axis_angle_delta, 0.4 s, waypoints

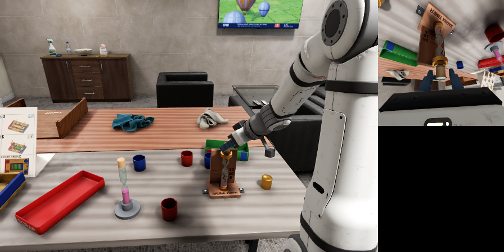R 523 -91 208, 65 24 -72, -35 93 -1, 40. Camera -94 324 620, 83 -36 -42, -39 -92 1

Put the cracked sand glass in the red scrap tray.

position: 0.0 0.0 0.0; gripper: 2.2
